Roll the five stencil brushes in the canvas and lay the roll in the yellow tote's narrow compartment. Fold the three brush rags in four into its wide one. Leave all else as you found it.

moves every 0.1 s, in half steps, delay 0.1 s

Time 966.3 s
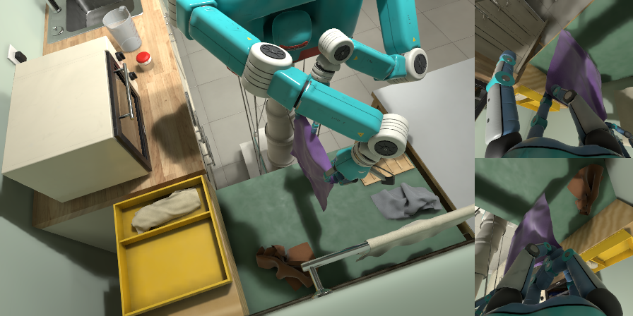C561 R539680326462592499410462476000t500499617i483500578m500510623r511500601e500616366 L524679381461587468586546523000t500503625i575500622m500491629r424500622e604672411

hold
hold
Rt500504498
hold
hold
Rt500505496
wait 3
Rt500506496
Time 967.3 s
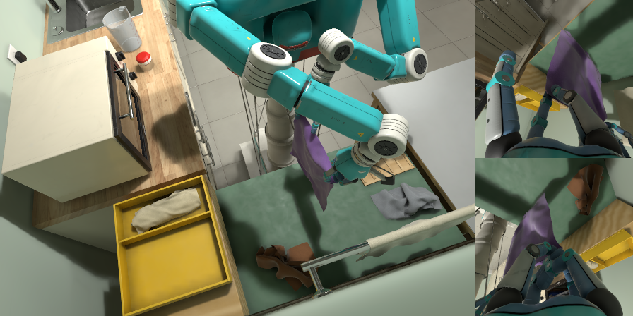C561 R539680326462592499410462476000t500499617i483500578m500510623r511500601e500616366 L524679381461587468586546523000t500503625i575500622m500491629r424500622e604672411

hold
hold
hold
Rt500505496
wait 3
Rt500505497
hold
hold
Rt500504498
hold
hold
Rt500505496
hold
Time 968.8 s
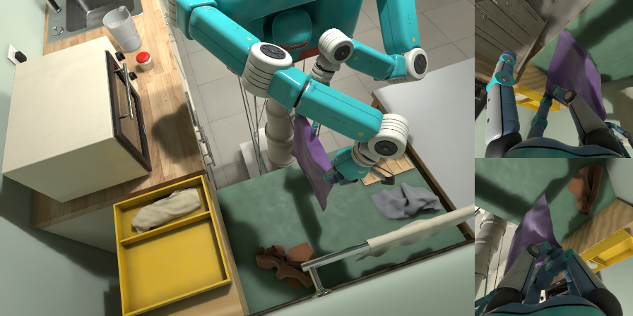C561 R539680326462592499410462476000t500499617i483500578m500510623r511500601e500616366 L524679381461587468586546523000t500503625i575500622m500491629r424500622e604672411

hold
hold
Rt500506496
hold
hold
Rt500505496
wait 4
Rt500505497
hold
hold
Rt500504498
hold
hold
Rt500505496
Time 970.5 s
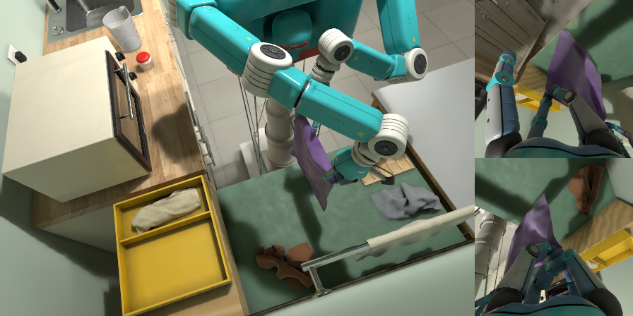C561 R539680326462592499410462476000t500499618i483500578m500510623r511500601e500616366 L524679381461587468586546523000t500503625i575500622m500491629r424500622e604672411

hold
hold
hold
Rt500506496
hold
hold
hold
Rt500505496
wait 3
Rt500505497
hold
hold
Rt500504498
hold
hold
Rt500505496
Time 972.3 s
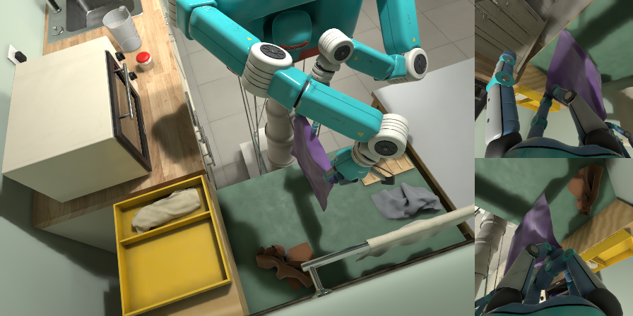C561 R539680326462592499410462476000t500499618i483500578m500510623r511500601e500616366 L524679381461587468586546523000t500503625i575500622m500491629r424500622e604672411

hold
hold
hold
Rt500506496
hold
hold
hold
Rt500505496
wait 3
Rt500505497
hold
hold
Rt500504498
hold
hold
Rt500505496
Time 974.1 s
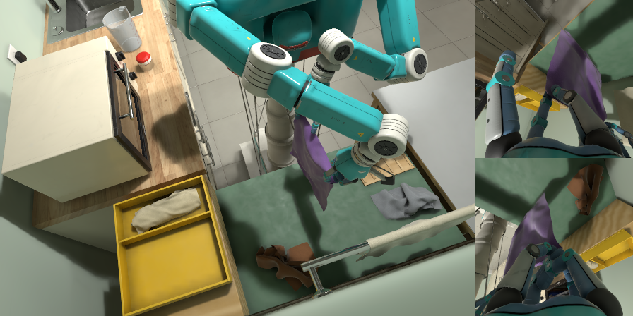C561 R539680326462592499410462476000t500499618i483500578m500510623r511500601e500616366 L524679381461587468586546523000t500503625i575500622m500491629r424500622e604672411

hold
hold
hold
Rt500506496
hold
hold
Rt500505496
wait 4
Rt500505497
hold
hold
R508500504500500496500t500504498 L508500504
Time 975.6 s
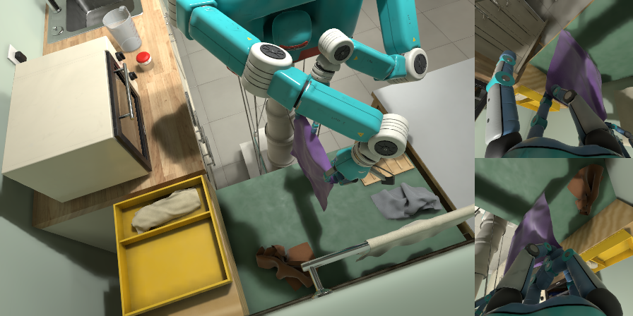C561 R539680326462592499410462476000t500499617i483500578m500510623r511500601e500616366 L524679381461587468586546523000t500503625i575500622m500491629r424500622e604672411

R520502507503498488500 L522502507
R528504509503498482500 L528504509
R526504509503500480500t500505496 L528506509
R520506507503500478500 L522508509
R516508507503500478500 L518510507
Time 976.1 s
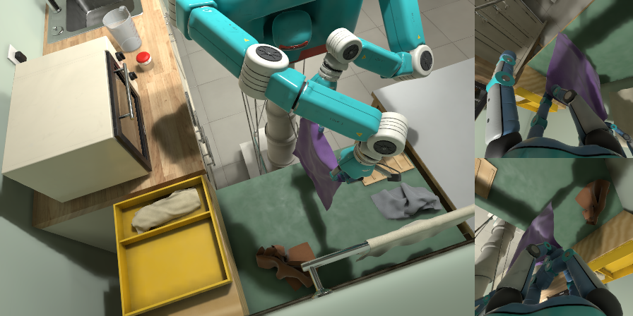C561 R546682328479598501405480475000t500499617i483500578m500510623r511500601e496615364 L531681383461587468585546523000t500503625i575500622m500491629r424500622e610673415

R510510504505500478500 L512512505
R504512502505500478500t500506496 L506512504
R490514500503500484500 L492514500
R476516495 L476516495
R466514493500500500500 L466516493
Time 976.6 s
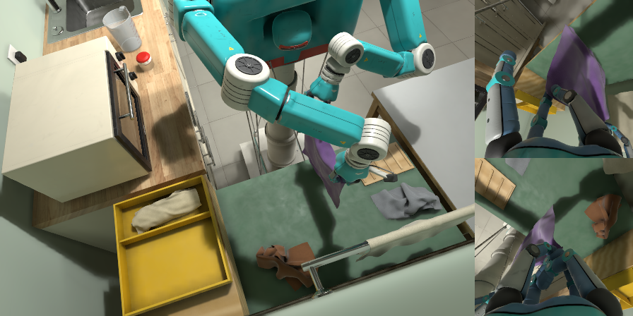C561 R545686328492600503404493474000t500499617i483500578m500510623r511500601e486615357 L530685382461587468586546523000t500503625i575500622m500491629r424500622e611675417

R464512492498500504500t500505496 L464512492
R464508492498500506500 L464508492500500496500
R464506492500500510500 L464506492500500494500
R464504492499500512500 L464504492500500494500
R468504495498500510500t500505497e492494496 L466504493500500494500
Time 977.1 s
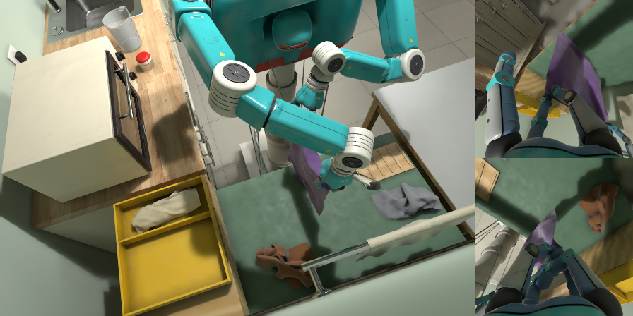C561 R535689325485599502404486474000t500499617i483500578m500510622r511500601e481616355 L520689380465588469587543523000t500503625i575500622m500491629r424500622e602674412

R470504495498500510500e494492498 L470504495502500496500
R472504495500500510500 L472504497502500496500
R476504495500500508500t500504498 L474504495500500496500
R478504495498502508500 L478504495500500496500
R478506495498502508500 L478504497500500496500
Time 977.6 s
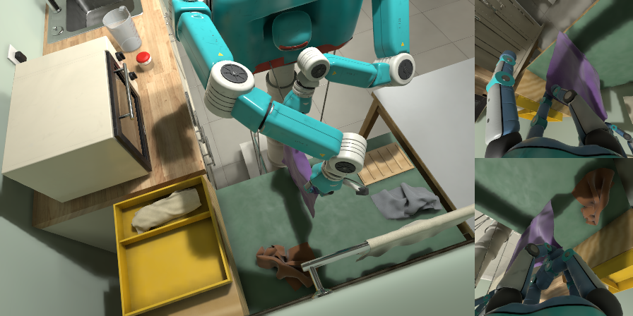C561 R527691323477597501406478475000t500499617i483500578m500510623r511500601e479615354 L513690378468590470589539524000t500503625i575500622m500491629r424500622e594673409

R480506497500500506500t500505496 L480504497500500496500
R486502497500500504500 L486502497
L494500500
hold
Rt500506496
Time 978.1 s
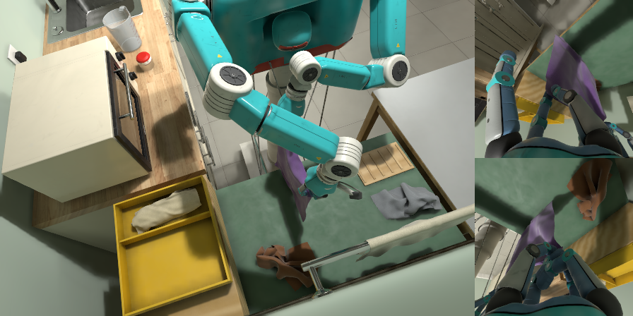C561 R524692322474596501406475475000t500499617i483500578m500510623r511500601e479616354 L510692377470591470590538524000t500503625i575500622m500491629r424500622e591672408

hold
hold
hold
Rt500505496
hold
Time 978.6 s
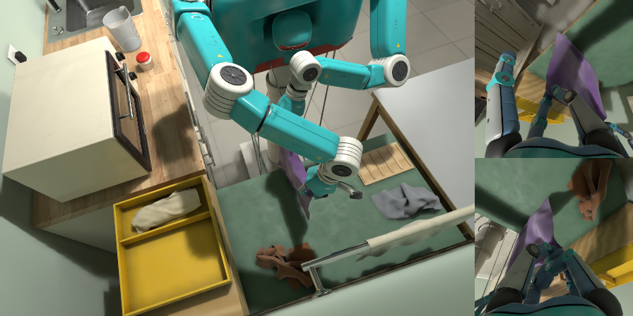C561 R524692322474596501406475475000t500499617i483500578m500510623r511500601e479616354 L510692377470591470590538524000t500503625i575500622m500491629r424500622e591672408

hold
hold
Rt500505497
hold
hold
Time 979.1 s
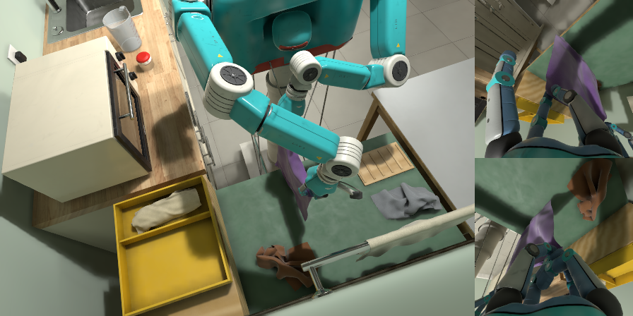C561 R524692322474596501406475475000t500499617i483500578m500510623r511500601e479616354 L510692377470591470590538524000t500503625i575500622m500491629r424500622e591672408

Rt500504498
hold
hold
Rt500505496
hold
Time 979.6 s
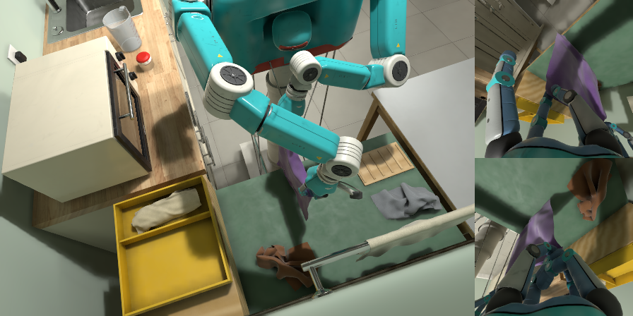C561 R524692322474596501406475475000t500499617i483500578m500510623r511500601e479616354 L510692377470591470590538524000t500503625i575500622m500491629r424500622e591672408

hold
hold
Rt500506496
hold
hold
hold
Rt500505496
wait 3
Rt500505497
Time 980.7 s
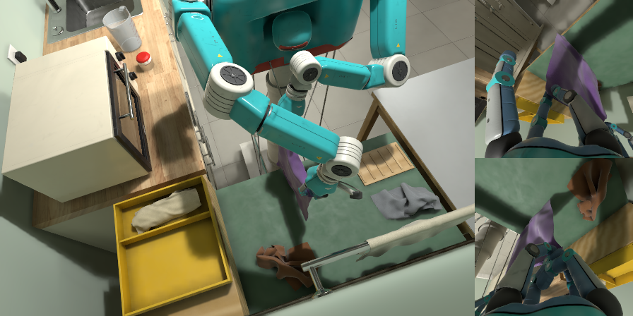C561 R524692322474596501406475475000t500499617i483500578m500510623r511500601e479616354 L510692377470591470590538524000t500503625i575500622m500491629r424500622e591672408

hold
hold
Rt500504498
hold
hold
Rt500505496
hold
hold
hold
Rt500506496
hold
hold
hold
Rt500505496
hold
hold
hold
Rt500505497
hold
hold
Rt500504498
hold
hold
Rt500505496
hold
hold
hold
Rt500506496
hold
hold
hold
Rt500505496
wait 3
Rt500505497
hold
hold
Rt500504498
hold
hold
Rt500505496
